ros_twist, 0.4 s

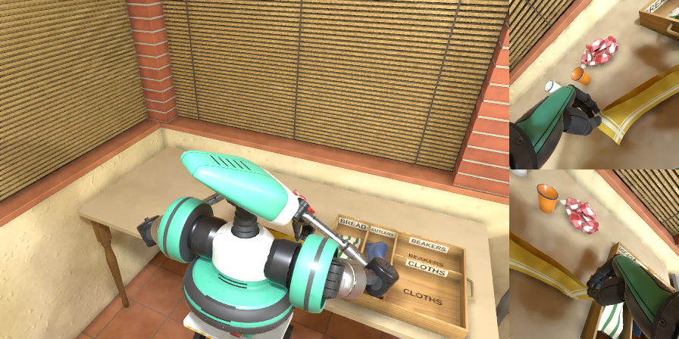R 401 -40 945, -11 1 -99, 99 -1 -11, 0, tips 14 38 124, 21 51 126, 4 51 125, -13 47 121, -28 49 109. L 400 191 945, -12 -1 -99, -99 0 12, 0, tips 16 -41 124, 21 -59 125, 4 -53 125, -13 -52 122, -27 -54 109. Base. Camera -594 -336 1915, 76 37 -54, 43 -90 -1

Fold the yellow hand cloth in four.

right_twist: {linear: {x: -0.017, y: 0.017, z: 0.002}, angular: {x: 0.01, y: 0.20, z: 0.00}}
right_gripper: {position: 0.000}
right_thumb: {thumb_x: 0.000, thumb_y: 0.000, thumb_z: 0.000}
right_index: {index_x: 0.000, index_y: 0.000, index_z: 0.000}
right_middle: {middle_x: 0.000, middle_y: 0.000, middle_z: 0.000}
right_ring: {ring_x: 0.000, ring_y: 0.000, ring_z: 0.000}
right_little: {little_x: 0.000, little_y: 0.000, little_z: 0.000}
left_twist: {linear: {x: -0.017, y: 0.015, z: 0.002}, angular: {x: 0.01, y: 0.19, z: 0.00}}
left_gripper: {position: 0.000}
left_thumb: {thumb_x: 0.000, thumb_y: 0.000, thumb_z: 0.000}
left_index: {index_x: 0.000, index_y: 0.000, index_z: 0.000}
left_middle: {middle_x: 0.000, middle_y: 0.000, middle_z: 0.000}
left_ring: {ring_x: 0.000, ring_y: 0.000, ring_z: 0.000}
left_little: {little_x: 0.000, little_y: 0.000, little_z: 0.000}
cmd_vel: {linear: {x: 0.000, y: 0.000}, angular: {z: 0.000}}
